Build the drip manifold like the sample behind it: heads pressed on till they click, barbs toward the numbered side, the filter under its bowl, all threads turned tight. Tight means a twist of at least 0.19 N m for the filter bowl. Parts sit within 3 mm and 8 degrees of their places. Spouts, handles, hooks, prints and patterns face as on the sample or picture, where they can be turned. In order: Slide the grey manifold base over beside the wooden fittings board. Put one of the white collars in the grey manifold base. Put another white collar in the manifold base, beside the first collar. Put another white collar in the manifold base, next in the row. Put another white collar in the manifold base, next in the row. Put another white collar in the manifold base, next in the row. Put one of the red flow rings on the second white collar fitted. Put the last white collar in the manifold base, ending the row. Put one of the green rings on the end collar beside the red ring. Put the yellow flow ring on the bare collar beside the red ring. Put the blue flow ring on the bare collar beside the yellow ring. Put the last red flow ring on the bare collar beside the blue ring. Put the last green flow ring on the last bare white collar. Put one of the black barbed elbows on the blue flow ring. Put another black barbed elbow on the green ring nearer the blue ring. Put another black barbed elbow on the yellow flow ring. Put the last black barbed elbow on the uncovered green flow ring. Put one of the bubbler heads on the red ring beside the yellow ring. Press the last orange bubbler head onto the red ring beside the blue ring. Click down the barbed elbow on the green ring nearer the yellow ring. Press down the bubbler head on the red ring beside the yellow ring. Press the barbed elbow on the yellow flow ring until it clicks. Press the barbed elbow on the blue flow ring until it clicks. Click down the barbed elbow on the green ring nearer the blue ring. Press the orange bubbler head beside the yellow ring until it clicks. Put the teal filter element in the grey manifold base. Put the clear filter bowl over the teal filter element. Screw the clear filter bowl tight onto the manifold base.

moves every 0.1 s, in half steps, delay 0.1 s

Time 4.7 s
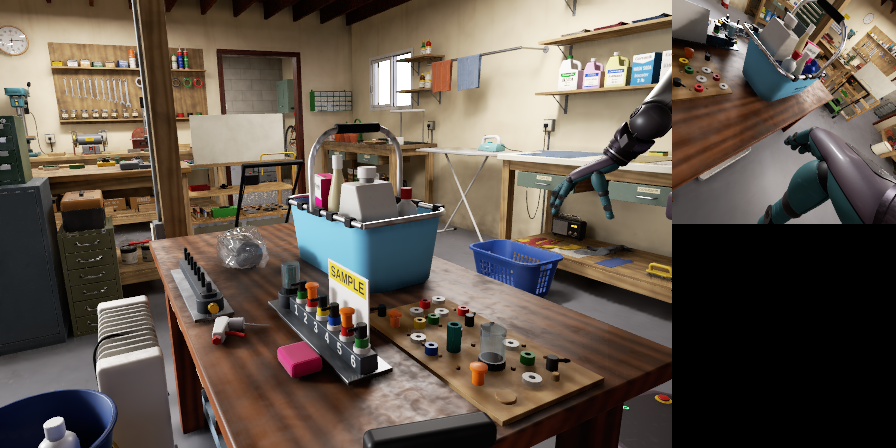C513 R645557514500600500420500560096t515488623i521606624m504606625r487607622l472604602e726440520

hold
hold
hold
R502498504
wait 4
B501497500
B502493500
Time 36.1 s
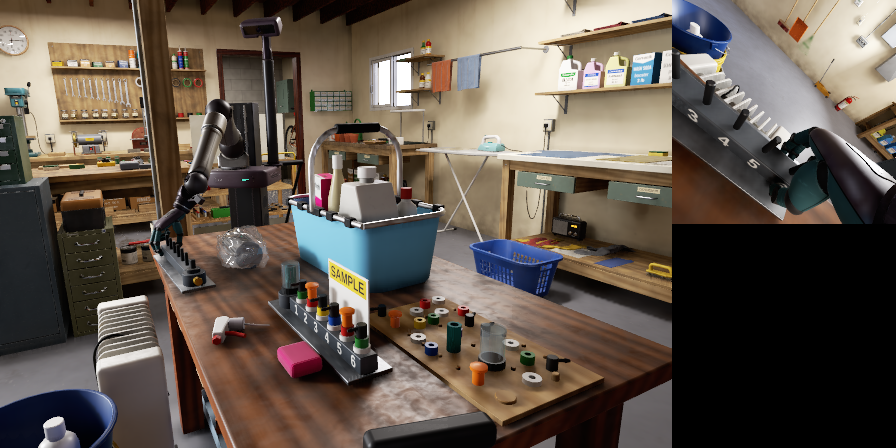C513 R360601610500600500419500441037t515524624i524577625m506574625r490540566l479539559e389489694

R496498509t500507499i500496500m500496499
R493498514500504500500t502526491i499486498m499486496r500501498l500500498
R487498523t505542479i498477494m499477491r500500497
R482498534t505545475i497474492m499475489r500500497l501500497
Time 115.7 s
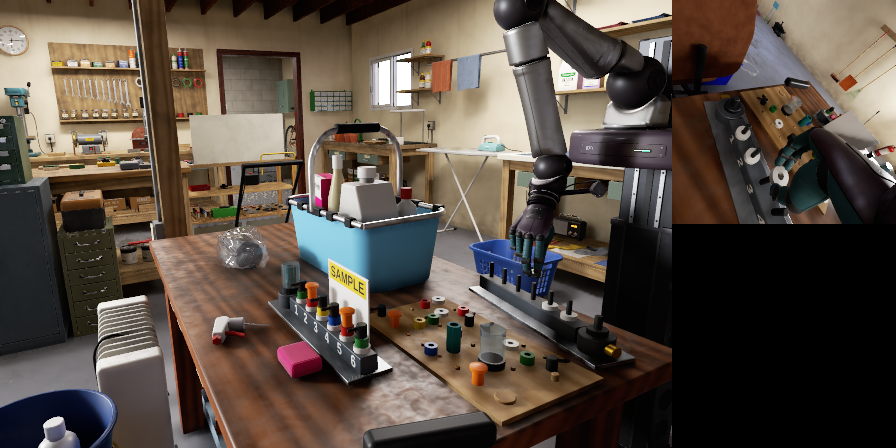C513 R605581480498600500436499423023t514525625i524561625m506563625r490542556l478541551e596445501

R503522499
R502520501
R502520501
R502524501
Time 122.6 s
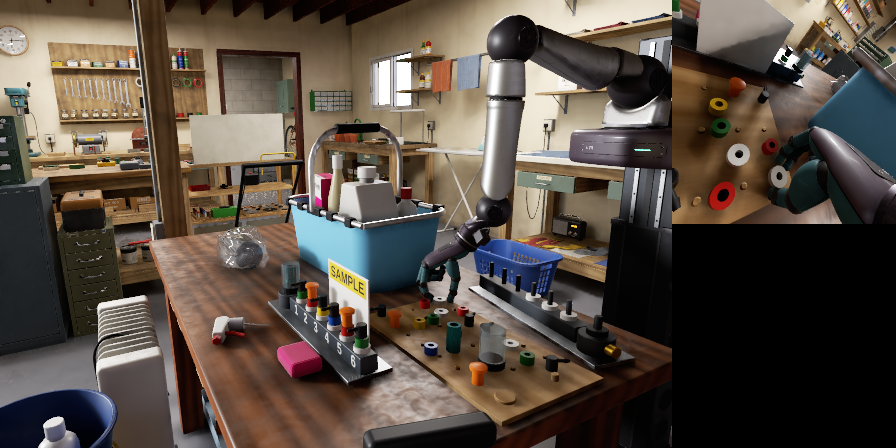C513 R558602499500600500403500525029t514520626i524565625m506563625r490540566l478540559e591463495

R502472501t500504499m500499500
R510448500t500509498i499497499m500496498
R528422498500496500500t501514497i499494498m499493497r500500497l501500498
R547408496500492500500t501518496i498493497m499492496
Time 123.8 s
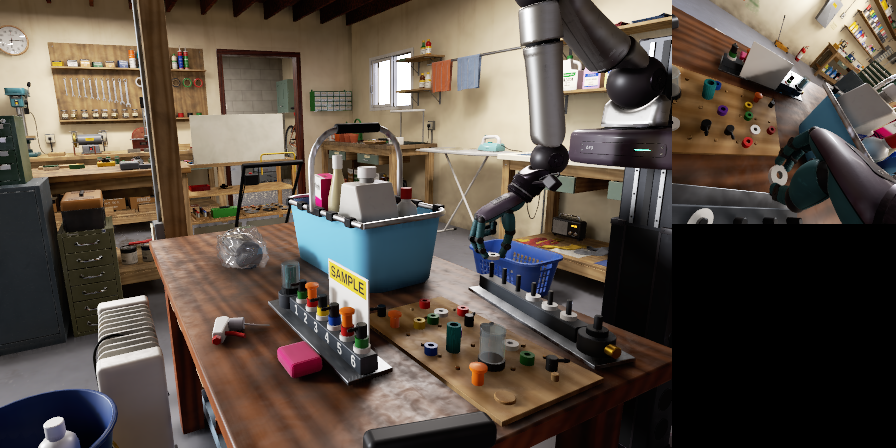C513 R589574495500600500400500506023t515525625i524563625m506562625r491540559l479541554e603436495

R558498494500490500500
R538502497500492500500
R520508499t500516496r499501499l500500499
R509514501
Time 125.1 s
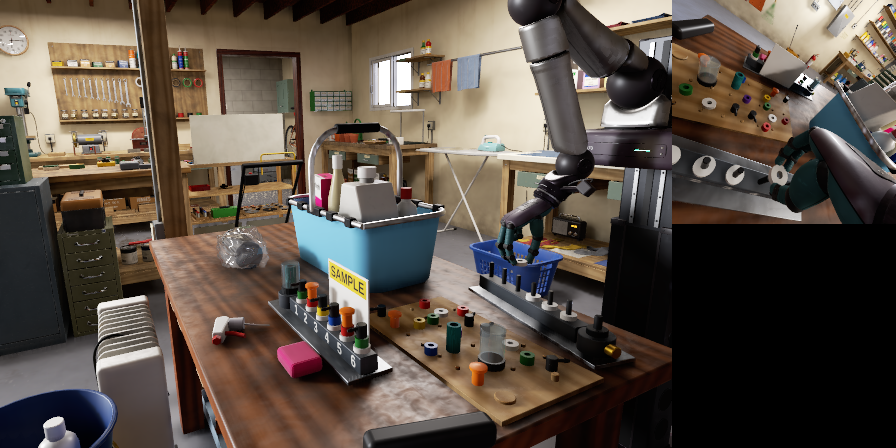C513 R602578493500600500400500498023t515525625i524563625m506562625r490543556l478542551e600444491

hold
R501508503
R501516503501500503500
R501526503501500506500
R500530500500500507500
R502528501
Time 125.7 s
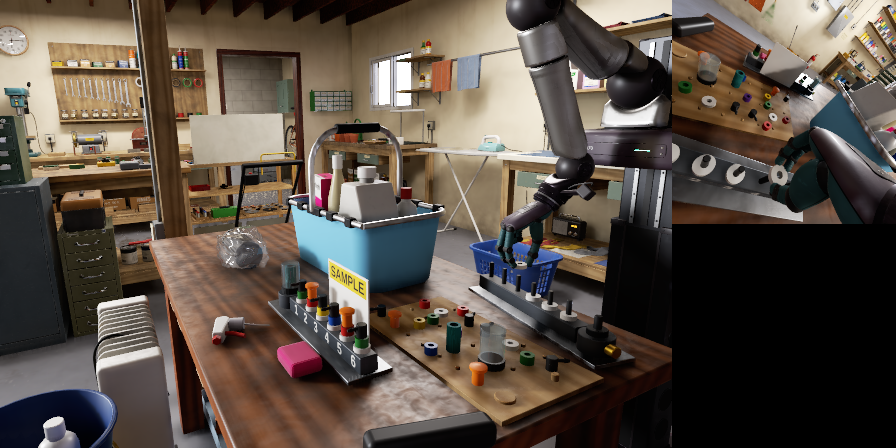C513 R602580493499600500400499497023t515525625i524563625m506562625r490543556l478542551e599448490

R502522501t499515496i499492498r500501500
R502520501
R502520501
R503524502
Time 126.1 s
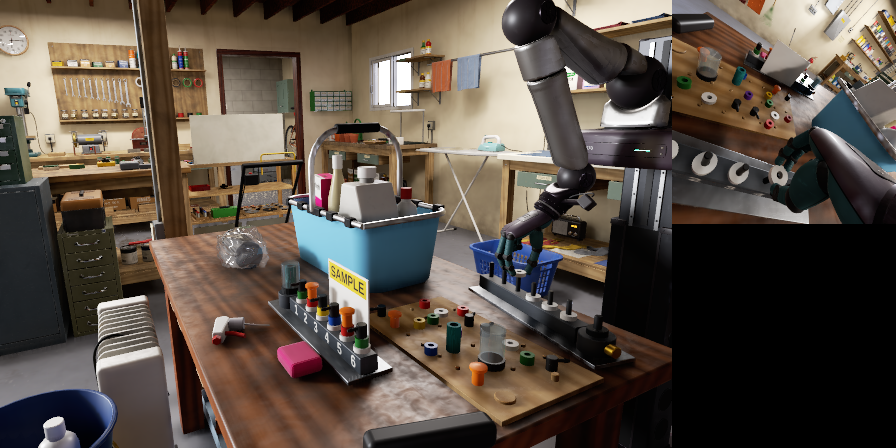C513 R601585493496600500400496498023t514525625i524562625m506562625r490543556l478542551e596454488

R501530503
R501534503
R501536503
R502530501
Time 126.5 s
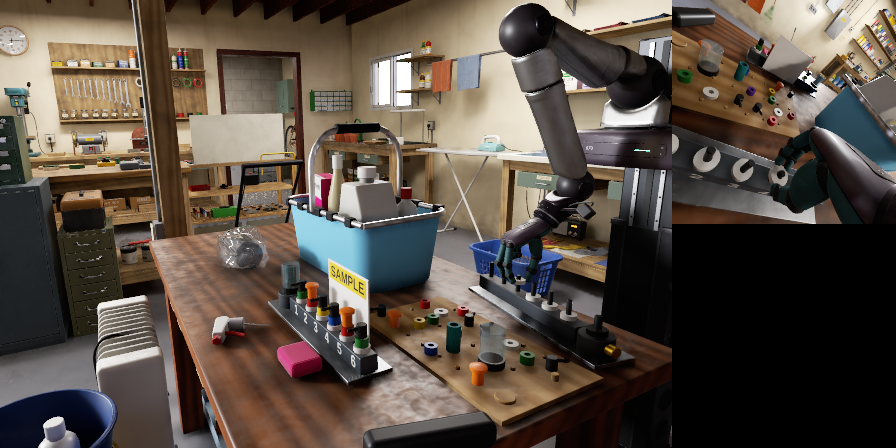C513 R601589493497600500400497497023t513525625i524562626m506562625r490543556l478542551e595460488

R502522501
R502514501
hold
Rt502516496
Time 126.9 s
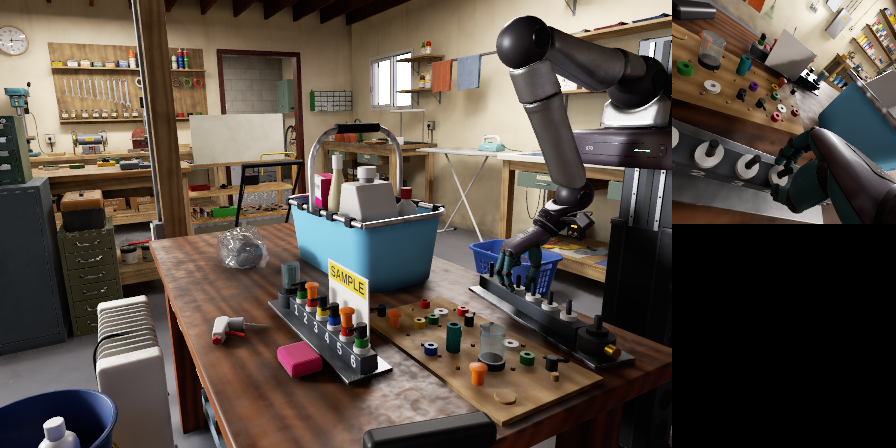C513 R601594493496600500400496498023t513525625i524562625m506562625r490543556l478542551e594465487

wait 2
R503500502t501508499i499496499m500496499
Rt499500500i500499500m500499500
Rt500498500i500502500m500502500
R502498501t500496500i500504500m500504500
R502494501t500493500i500511500m500511500r500499502l500499501
R500484500t501496500m500511500r500500504l501497503
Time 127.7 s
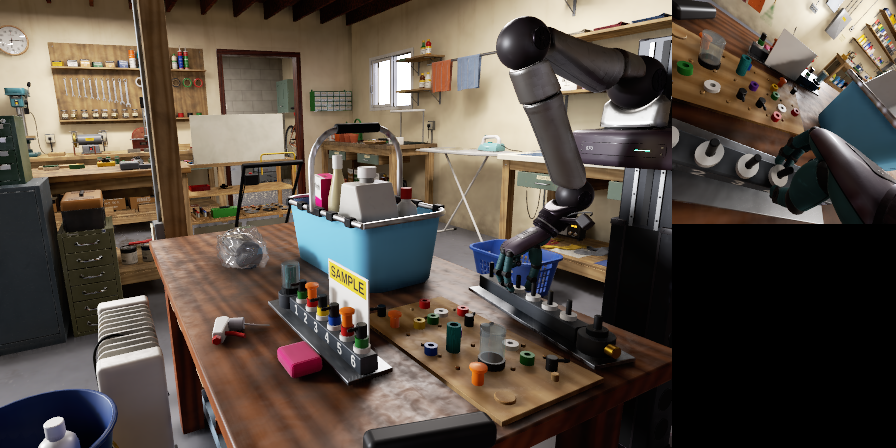C513 R602594493496600500400496498028t513522625i524564626m506564625r490543556l478542551e594465487

R497466491500496500500t501500500i500506500m500506500r500499504l501498505
R490446476501490498500i500501500m500501500
R478436451499480497500r500497504l500500502
R467436428501472496500t501501500r500498505l500500502
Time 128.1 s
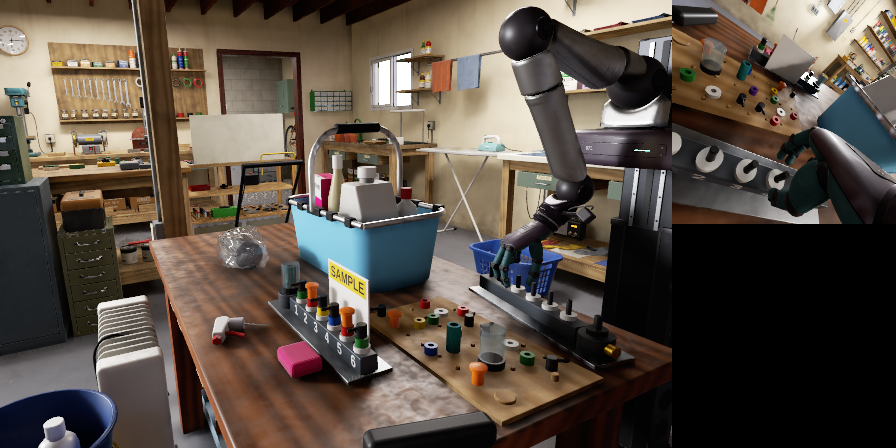C513 R601589491497600500400497495040t514519625i524574626m506574626r490542560l479539555e596459487

R457450404501462496500
R449464387501456496500l500500502
R445480379499452497500r500500501
R443490378498452499500l501500502
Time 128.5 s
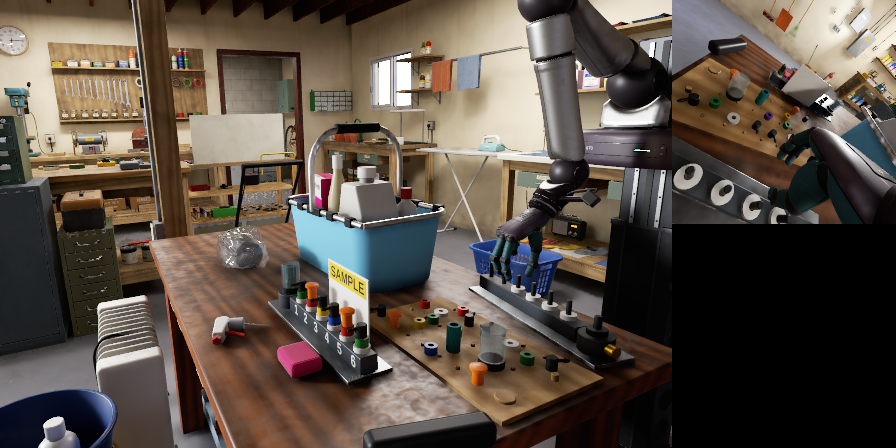C513 R594580476499600501403499476039t515520625i524573626m506573625r490540565l478539558e603443485

R447496383498454499500
R451498391500456500500
R459504408500462500500
R466514426499470502500
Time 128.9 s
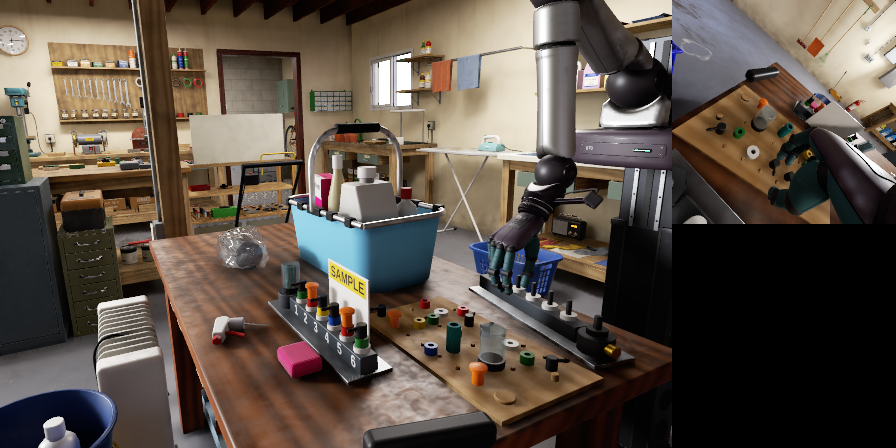C513 R586579458500600500412500453038t515520625i524573626m506573625r490540566l479539559e607440482

R478532448497480501500
R486548468497486501500
R493558485
R498560496
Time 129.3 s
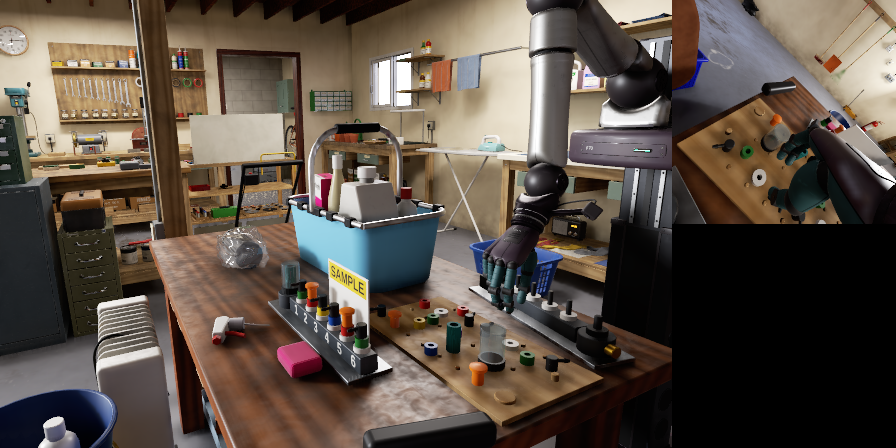C513 R580584445500600500422500438038t515520625i524573626m506573625r490540566l479539559e604446480

R500554500500500500500
R502542501
R502528501
hold
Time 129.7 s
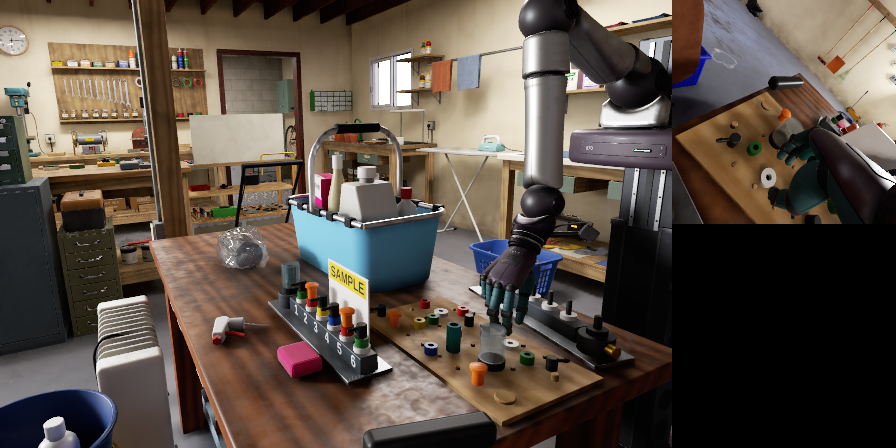C513 R580594444500600500423500437038t515520625i524573626m506573625r490540566l479539559e601455478

hold
R501500503
R501500503
hold
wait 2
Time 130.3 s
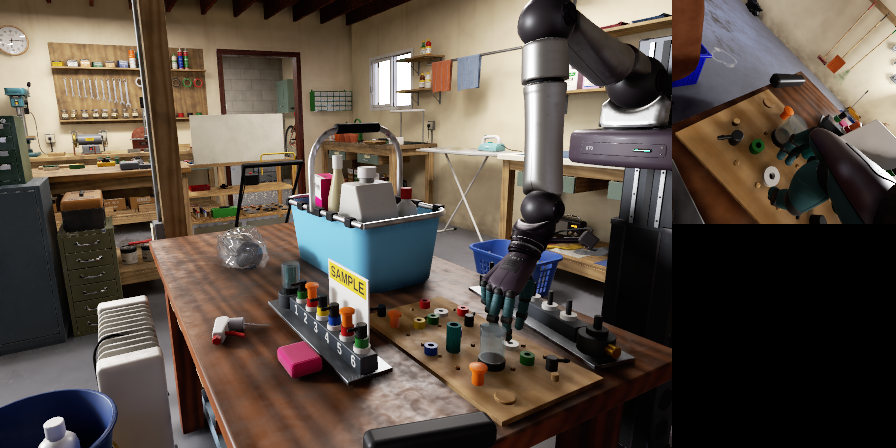C513 R580596444500600500423500437038t515520625i524573626m506573625r490540566l479539559e601457478

R502506501499500502500
R502514501
R502524501
R501528503499500502500
R502526504
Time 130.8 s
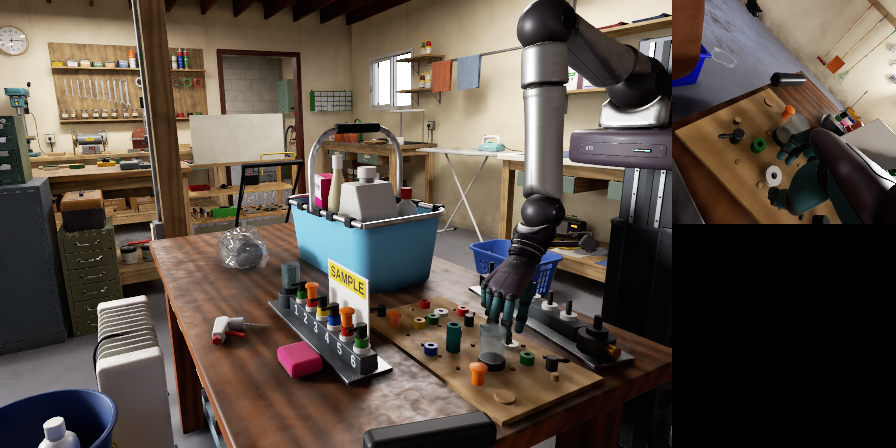C513 R580598444499600500423499437038t515520625i524573626m506573625r490540566l479539559e600459477

R502522504
hold
R502506501
hold
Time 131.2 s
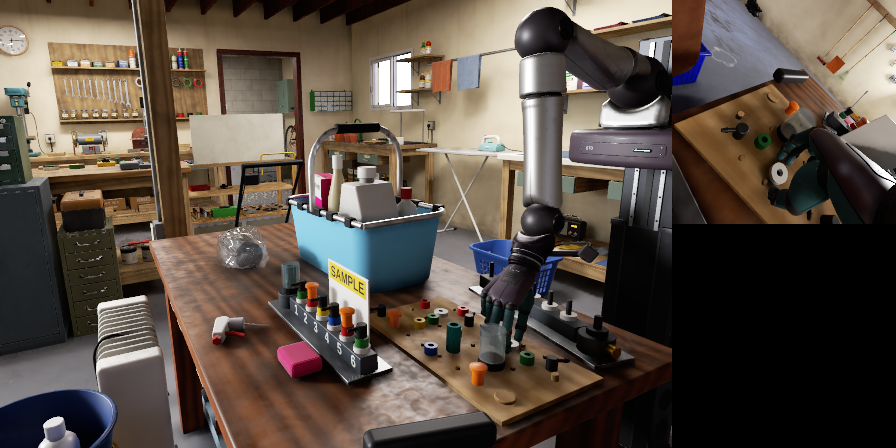C513 R580602444499600500423499437038t515520625i524573626m506573625r490540566l479539559e599464477

Rt500501500
Rt500501499
hold
R499502502t500506500i500493500m500495500
R497500501t500505500
R498500499i500492500m500495500
R497500498t500507500i499493500m500495500
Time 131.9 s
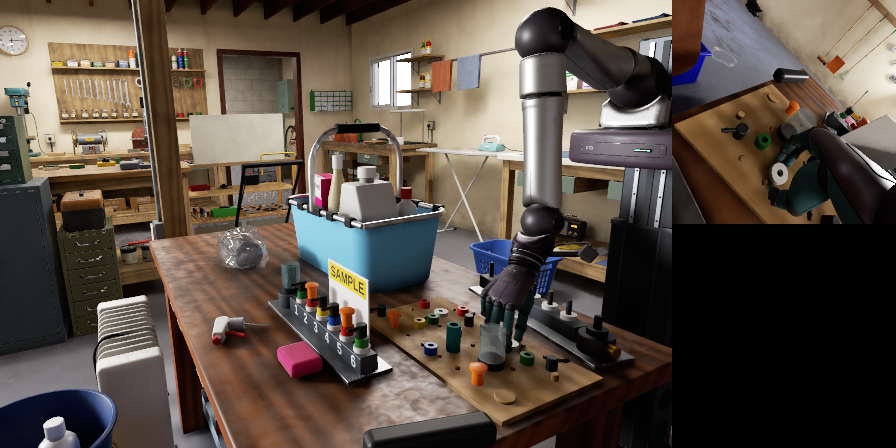C513 R580602444499600500423499437034t515520625i524568626m506570626r490540566l479539559e599464477

R497500498i500493500m500495500
Rt501507499i500492499m500494499
Rt501509499i500492499m500494500
R499496502t501505499i499498499m500495500
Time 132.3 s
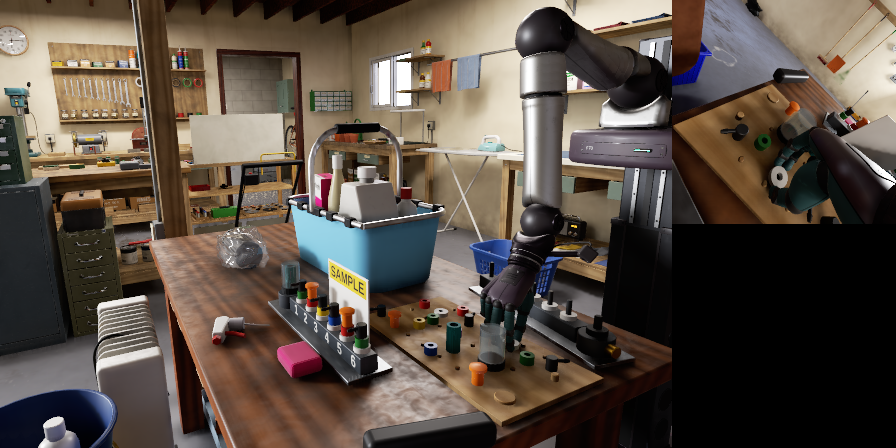C513 R580602443499600500423499437025t514522625i524561626m506563625r490540566l479539559e599463477

R501482503t501506499i499497499m501500500
R501462506t501511498i499495498m500499498r500500499l500500499
R504438515t501515497i499492498m500496497r500500497l500500497e503442527
R510418531500496500500t501517496i498491497m500494497e506422541
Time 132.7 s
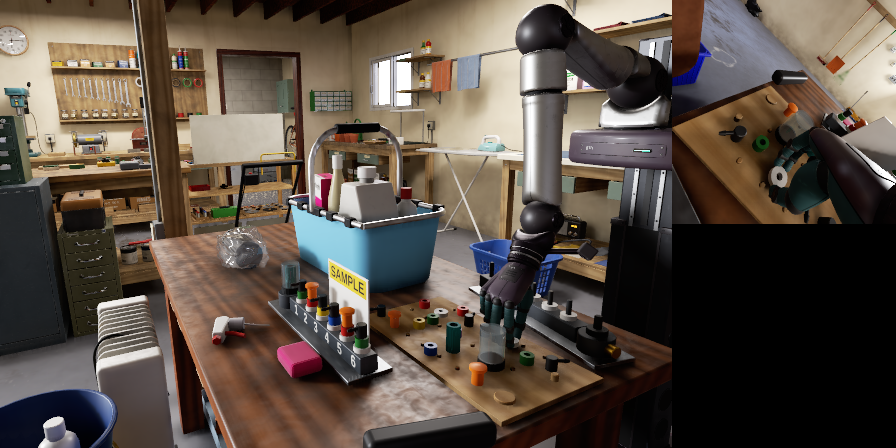C513 R579599443499600500423499437023t515523625i524560626m506562625r490540566l479539559e600461477

R517408553500494500500r500500497l501500497
R524408578501492498500i498491497r500500497
R532418598501490498500t502515497r500500497l501501498
R536430613499490497500r500500497l500500498
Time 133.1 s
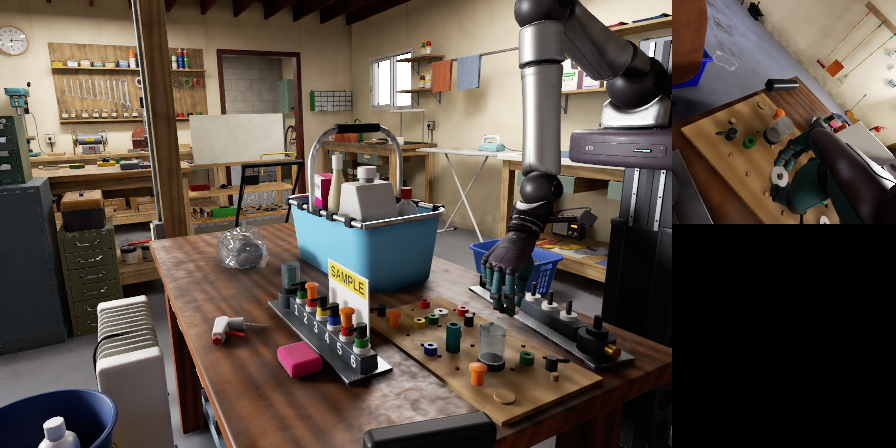C513 R581587449499600500424499435022t514524625i524560626m507562625r490540562l479539556e601447485

R538446621499488497500
R541462628501488498500m499494498r500501497l500500498
R542478629501486498500
R542490629500488500500
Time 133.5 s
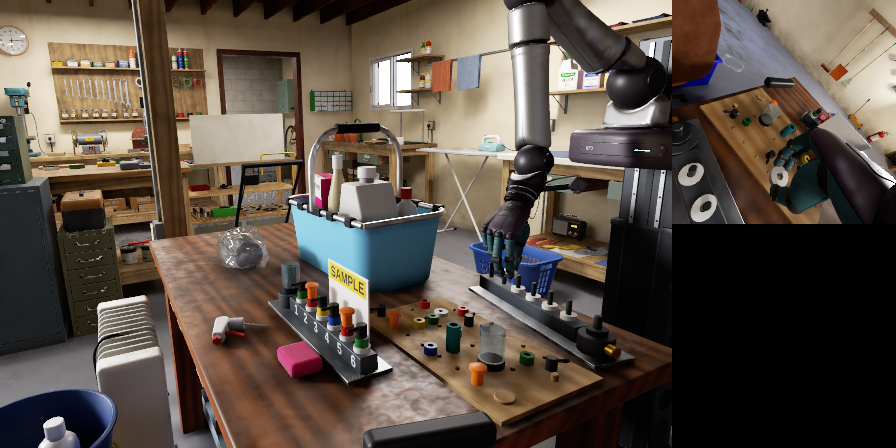C513 R587575471500600500429500430022t514524625i525560626m506562625r491540559l479539553e601436504

R541496623498488499500t503515497r499501499l500501499
R540498615498488499500
R534500599500490500500
R528500580500492500500r500501499l500501499
